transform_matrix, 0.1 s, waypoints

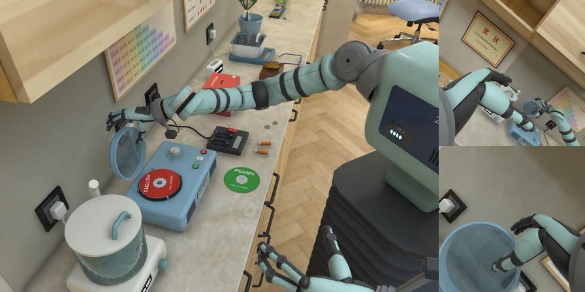R 612 -463 235, 46 -27 -85, 73 -44 53, 72, tips 13 -3 104, 17 82 105, 4 81 105. L 490 117 403, -16 -98 -6, -99 16 0, 81, tips 13 10 103, 18 -89 104, 3 -89 105. Camera 711 322 812, -34 -69 -64, -89 45 -1
right matrix: 0.512 0.728 0.455 0.612 0.859 -0.436 -0.269 -0.463 0.002 0.529 -0.849 0.235; gripper: 0.072; thumb: 0.013 -0.003 0.104; index: 0.017 0.082 0.105; middle: 0.004 0.081 0.105
left matrix: -0.007 -0.987 -0.162 0.490 -0.064 0.162 -0.985 0.117 0.998 0.004 -0.064 0.403; gripper: 0.081; thumb: 0.013 0.010 0.103; index: 0.018 -0.089 0.104; middle: 0.003 -0.089 0.105

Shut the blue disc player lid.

right matrix: 0.500 0.743 0.446 0.594 0.866 -0.430 -0.254 -0.445 0.003 0.513 -0.858 0.223; middle: 0.004 0.081 0.106
left matrix: -0.008 -0.987 -0.163 0.490 -0.063 0.163 -0.985 0.118 0.998 0.002 -0.063 0.403
